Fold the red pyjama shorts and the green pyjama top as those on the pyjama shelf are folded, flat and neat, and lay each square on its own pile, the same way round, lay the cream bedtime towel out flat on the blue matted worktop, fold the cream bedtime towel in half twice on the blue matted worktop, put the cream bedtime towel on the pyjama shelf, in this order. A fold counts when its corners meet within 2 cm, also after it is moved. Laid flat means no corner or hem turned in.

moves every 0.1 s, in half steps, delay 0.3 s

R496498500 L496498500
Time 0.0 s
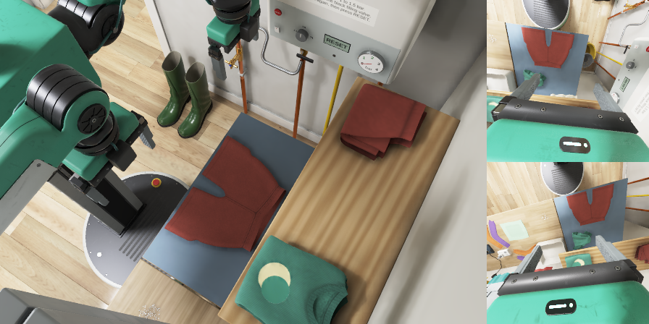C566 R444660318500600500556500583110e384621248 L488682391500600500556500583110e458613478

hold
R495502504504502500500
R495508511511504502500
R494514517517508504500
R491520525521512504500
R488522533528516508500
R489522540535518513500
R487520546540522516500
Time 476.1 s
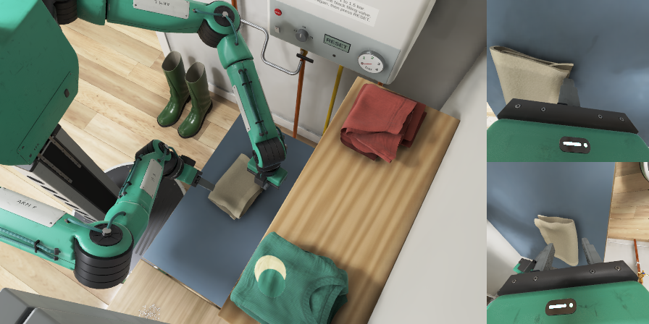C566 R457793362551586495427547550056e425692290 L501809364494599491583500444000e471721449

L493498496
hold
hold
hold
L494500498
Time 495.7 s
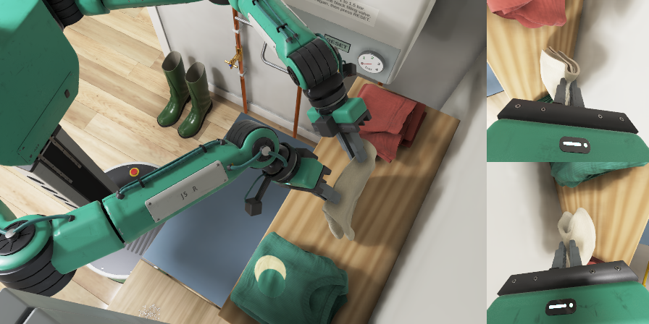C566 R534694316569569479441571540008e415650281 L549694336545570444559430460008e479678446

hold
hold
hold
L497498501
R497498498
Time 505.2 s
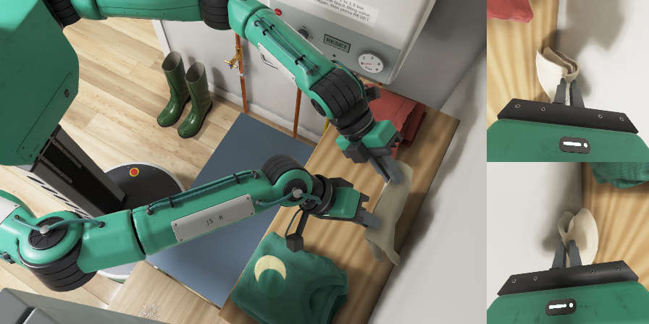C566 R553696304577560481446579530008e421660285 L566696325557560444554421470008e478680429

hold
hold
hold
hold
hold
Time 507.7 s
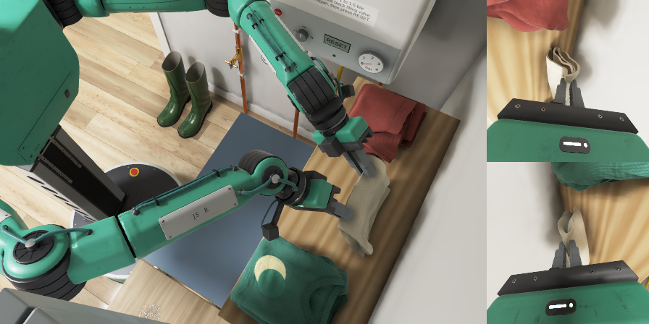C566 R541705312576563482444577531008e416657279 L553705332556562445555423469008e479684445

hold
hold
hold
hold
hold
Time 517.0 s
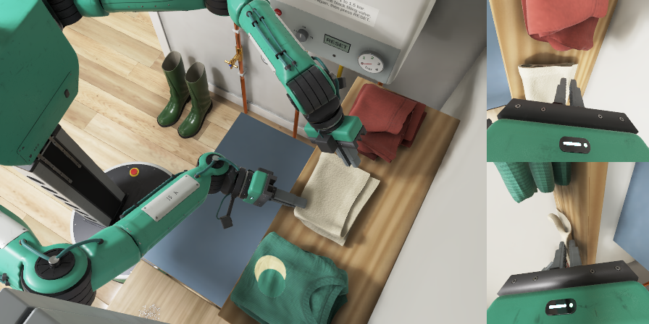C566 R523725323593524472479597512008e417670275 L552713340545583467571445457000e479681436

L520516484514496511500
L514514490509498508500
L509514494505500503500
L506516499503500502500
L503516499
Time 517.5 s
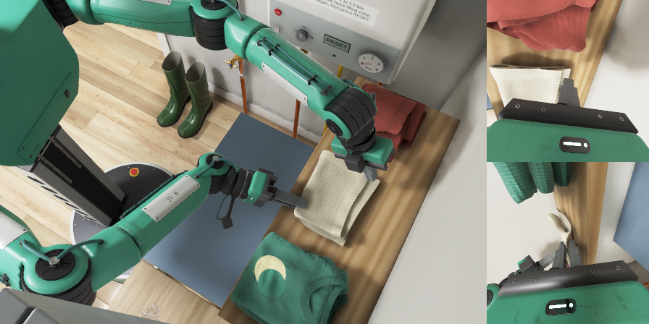C566 R523725322593524472479597512008e417670275 L560717334535591478578459453000e475678414

L500516500502500501500
L496516500
L490508501e473498450
L488502507500498500500e484498473
hold
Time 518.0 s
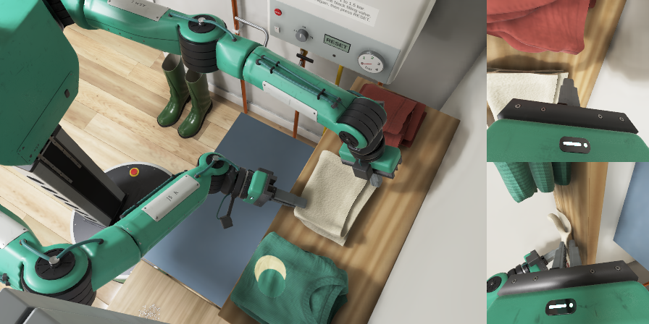C566 R523725323593524472479597512008e417670275 L564722333532593480579462452000e469678398

hold
hold
hold
hold
L487504506
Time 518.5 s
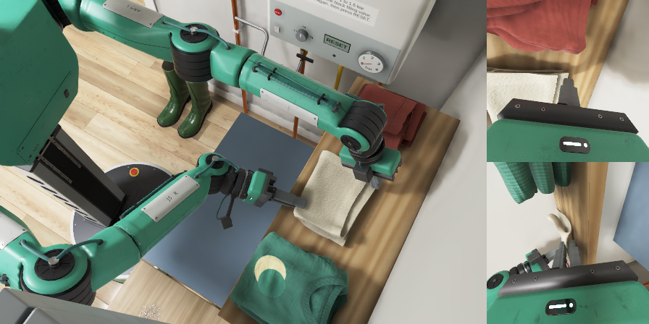C566 R523724322593524472479597512008e417670275 L564723332532593481580463452000e466677392

L487512509
L489516510
L491514511
L488508507
hold
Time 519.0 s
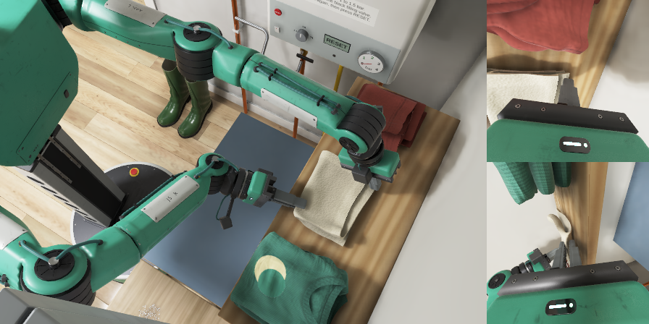C566 R523724322593524472479597512008e417670275 L564725332532593481580463452000e467678394

hold
hold
L488498507
L486498508
L486500510
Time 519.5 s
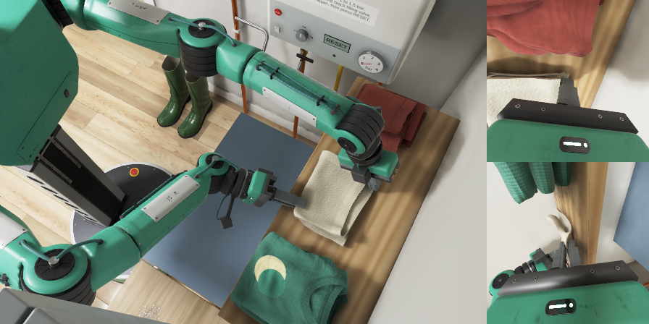C566 R523724322593524472479597512008e417670275 L564727333532593481580462452000e469680398

L486500510
L487500509
L487500506
L487498506
hold
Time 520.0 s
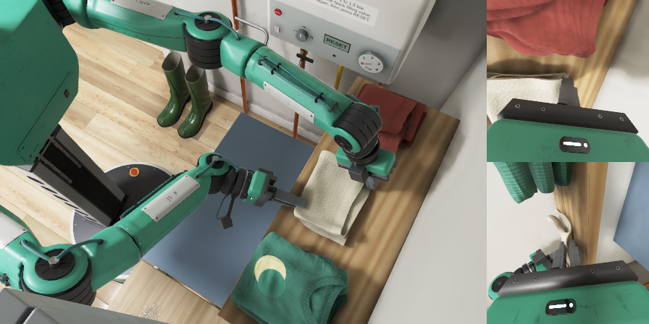C566 R523725323593524472479597512008e417670275 L562727334532593481579462452000e472681404

L492500505
hold
hold
R500490500500500500510
R501482498500500500519
R501480498
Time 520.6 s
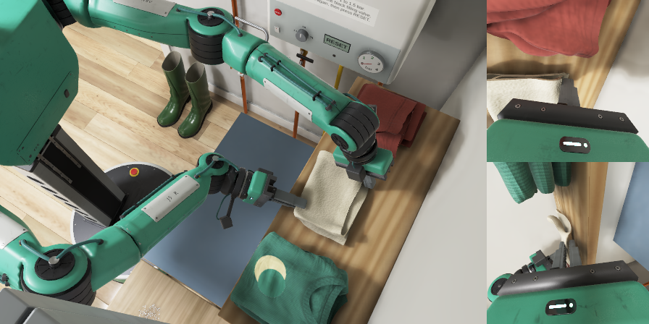C566 R523724322593524472479597512008e417670275 L561727334532593481579462452000e473682407

R500484500500500500513
R500488500
R497492501
R491496504
R482496505
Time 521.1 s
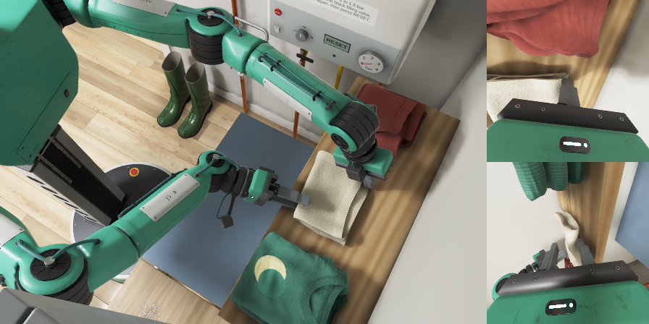C566 R524721322593524472478597512040e416668274 L561727334532593481579462452000e473682407

R474498507
R469498511
R467498510e498496499
R469498508e498496499
R467498510e498502496
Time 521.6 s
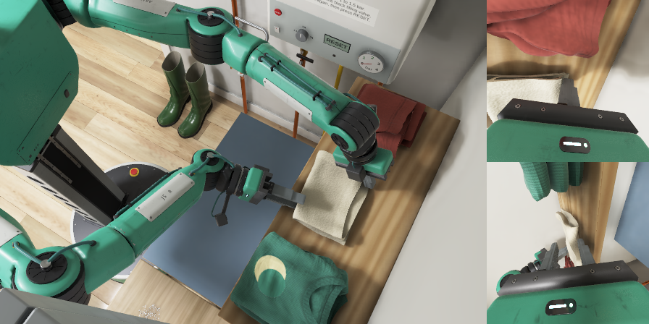C566 R519721323593524473478597512040e415668273 L561727334532593481579462452000e473682407

R467498510e498500496
R480498506
hold
hold
hold
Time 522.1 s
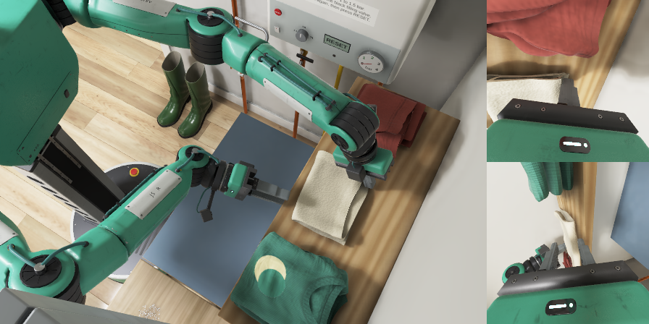C566 R512721325593524472478597512040e414666272 L561727334532593481579462452000e473682407

R496498502
hold
R500500514499502497488
R508504536498504496500
R514506552497506498480
R517508556497508498500e537520561
R520508551496508495495e534518562
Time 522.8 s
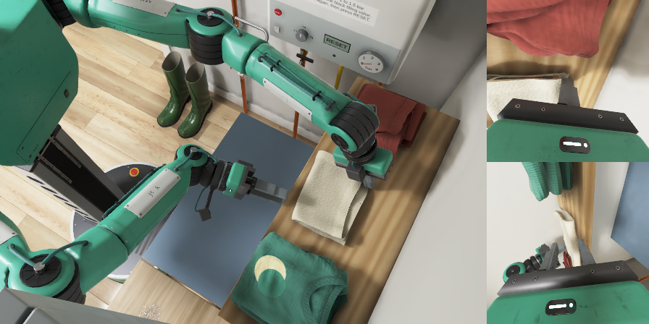C566 R512721326593523472479597512036e415667273 L561727334532593481579462452000e473682407

R522506547496506495500e531522560 L493498503
R524506544497506498497e526520557
R524508544498506499500
R522506540497506498494
R520504536498506496500
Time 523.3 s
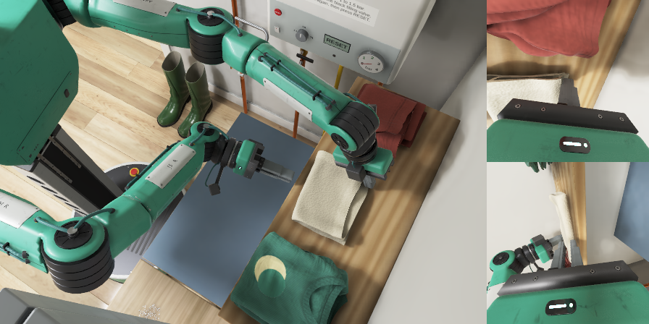C566 R517723340592519465483598510011e424671287 L561727334532593480579462452000e473682407

R515504529499504497500
R515502521498502499500
R515500514500502500500
R514502511500502500500
R516502505
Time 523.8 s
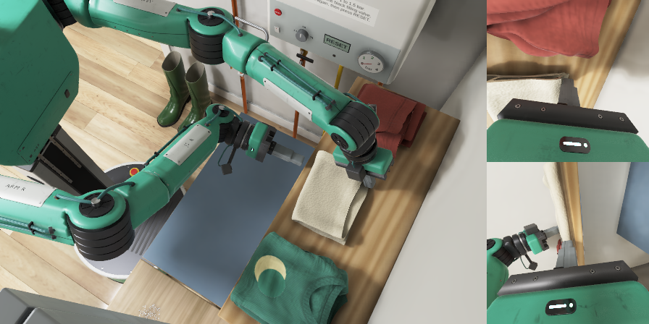C566 R524725350590517460485598509000e429677302 L561727334532593481580462452000e473682407

R514500500
R511498498e502500511
R504498498500500500500e502500508
R498496499
hold
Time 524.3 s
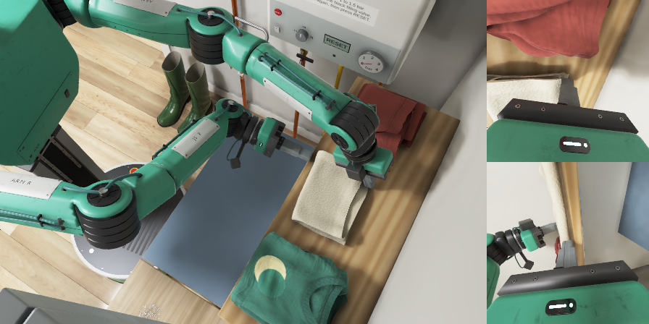C566 R529726352589517459485599508000e430679306 L561727334532593481580462452000e473682407

hold
hold
R498496499
R501494498
R502492497
R502494497
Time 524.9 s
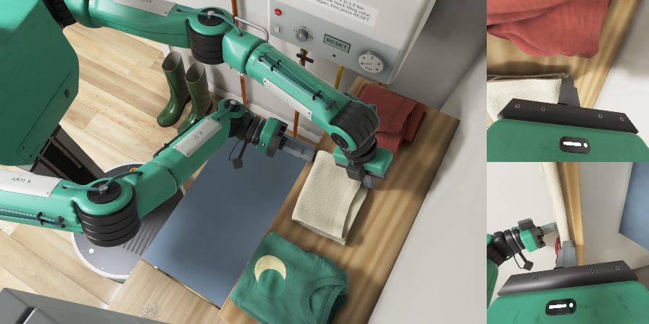C566 R530726352589517459485599508000e430678306 L561727334532593481580462452000e473682407

R503496495
R503498495
R502498497
R502500497
R503502495
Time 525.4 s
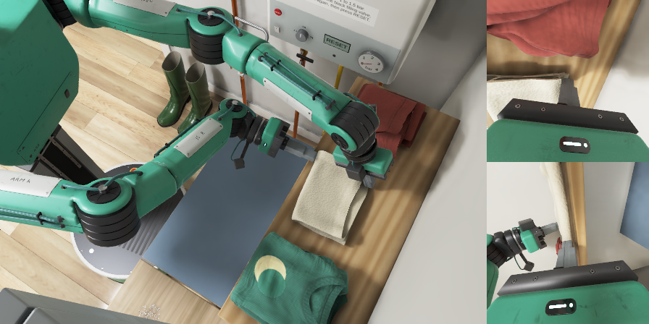C566 R531725351589517459485599508000e430678306 L561727334532593481580462452000e473682407

R503502495
R503502495
R503504495
hold
hold
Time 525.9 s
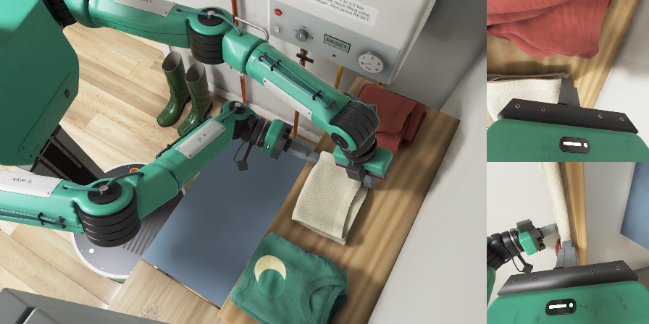C566 R533726350589517459485599508000e430679306 L561727334532593481580462452000e473682407

hold
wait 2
R498496499
hold
hold
R497498501
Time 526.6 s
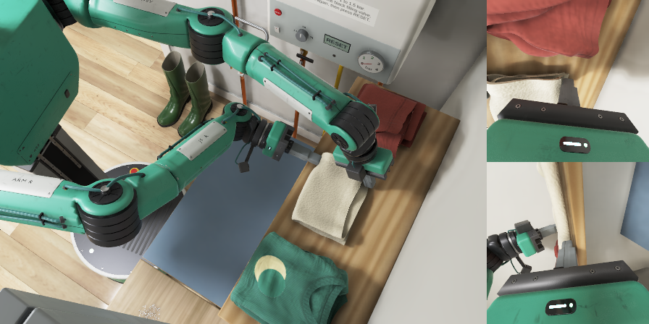C566 R534726350589517459485599508000e430680307 L561727334532593481580462452000e473682407

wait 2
R497494498
R497490498
R497488498
R497490501
R497492501
R497492501
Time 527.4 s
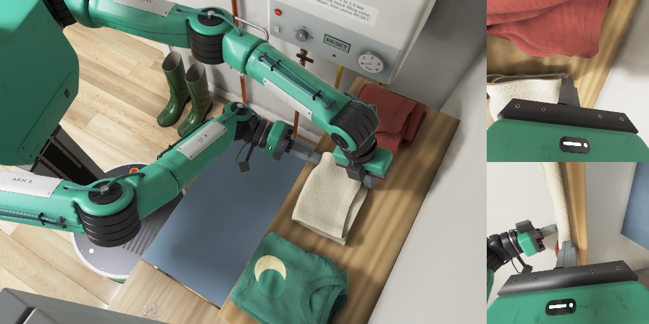C566 R534725350589517459485599508000e430679306 L561727334532593481580462452000e473682407

R497494498 L494494501
R497494498 L497490501
L499484497
R498496499 L498480496
L498478496499500497500
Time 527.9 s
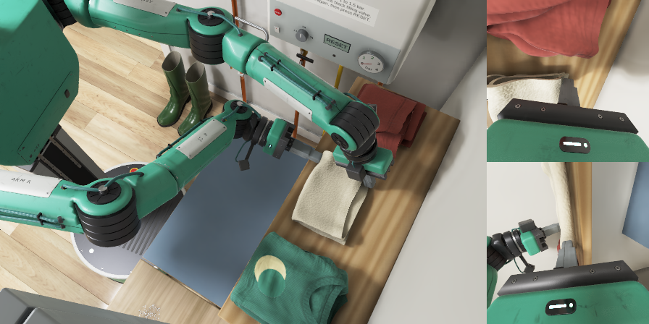C566 R534724350589517459485598508000e430678306 L561726334532593481580462452000e473681406

L497478498
L498478499498500496500
L498478499498500496500
L494486501498500496500
hold
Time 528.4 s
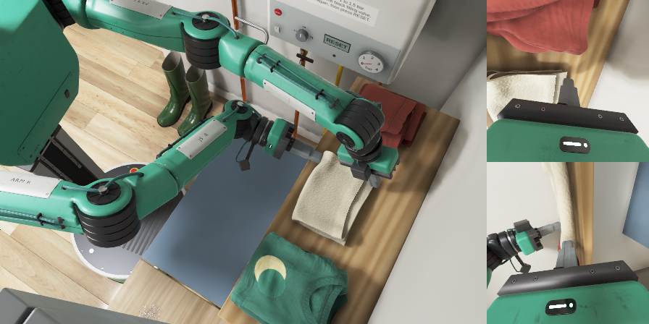C566 R534723350589517459485599508000e430678306 L563722333533592480579462452000e470679401

hold
hold
hold
hold
R492496502 L496502500499500497500
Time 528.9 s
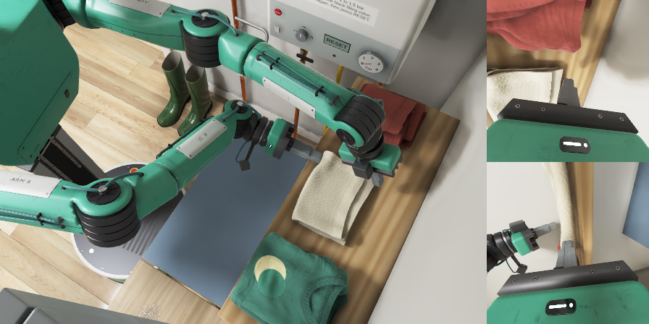C566 R534723350589517459485599508000e430678306 L564720332535591479578459453000e471678402

R487492506 L501506498499500494500
R487490506 L502510497497500493500
R491492504 L498510499494500494500
R493492503 L494512501496500495500
R496490502 L495512504
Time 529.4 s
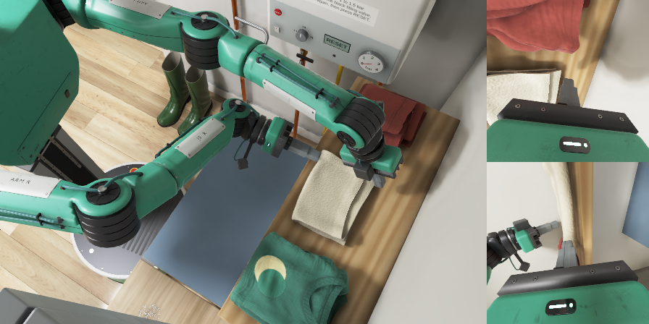C566 R533723351590517459485599508000e430678306 L565721332537590478577457453000e470678401

R497490501 L493514500
R498490499e502494508 L491514499499500497500
R498490499 L491516499
R498488499 L493514503
L493508503
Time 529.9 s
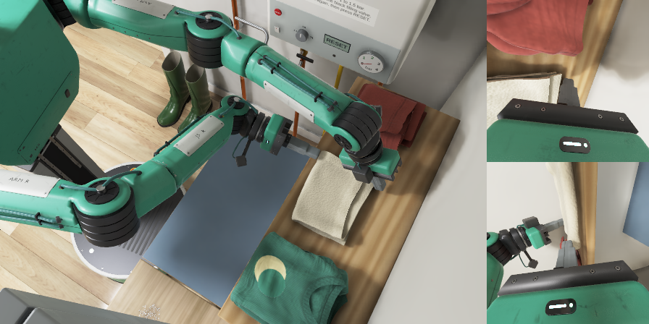C566 R532721351589517459485598508000e430677306 L566725331539589476576454454000e472681404

L492502502
hold
hold
hold
hold
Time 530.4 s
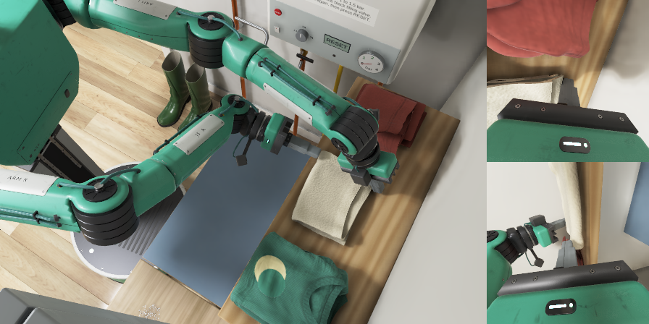C566 R532720351589517459485599508000e430675306 L566728331540588476576453454000e472684406

L491496504
L490496505
hold
hold
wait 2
R499500497
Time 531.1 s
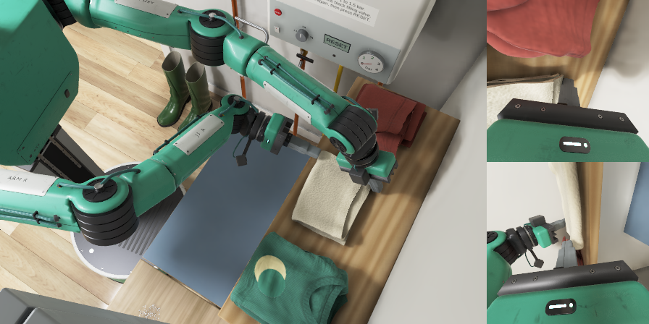C566 R532720351589517459485599508000e430675306 L565728332540588476576453454000e473684407

R502502497
R505502496
R503502495
R503500495
R504500493
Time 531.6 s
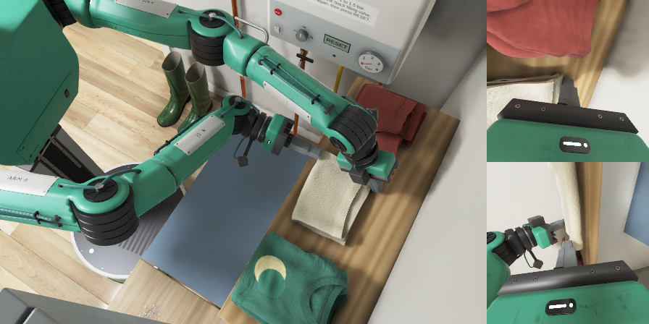C566 R533720351590517459485598508000e430675306 L565728332540588476576453454000e473684407

R504498493
R504500493
R506498494
R506498494
R506498494
